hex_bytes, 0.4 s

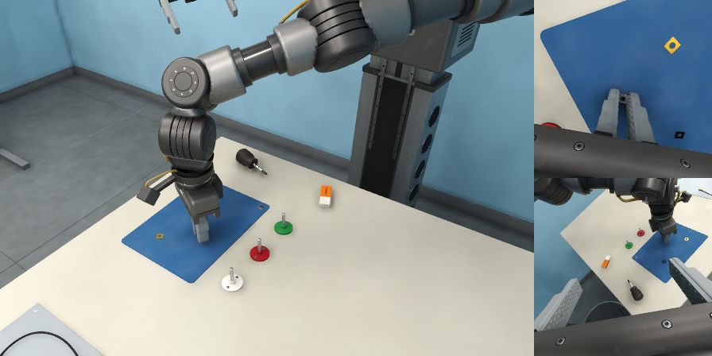R -124 248 856, 39 58 -72, -92 17 -36, 110. L -124 553 566, 0 100 0, -44 0 90, 12. Camera 567, 0 60 80, 100 0 0

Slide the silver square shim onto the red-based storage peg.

8008008008008008000007FF801799800800800E61
